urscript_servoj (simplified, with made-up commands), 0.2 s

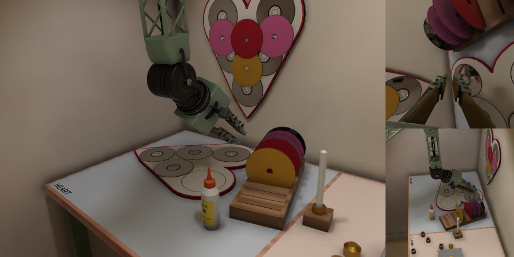R joints -16 56 120 14 -47 105, 905 198 84, 78 5 -63, -62 24 -74, 20. Torso joints 230. Camera 192 -330 411, 67 67 -32, 69 -72 -6
servoj([-0.2878, 0.9785, 2.0978, 0.2375, -0.8260, 1.8385])
rq_move(226)
set_torso([0.230])

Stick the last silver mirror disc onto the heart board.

servoj([-0.3272, 0.9796, 2.0910, 0.4004, -0.8505, 1.9007])
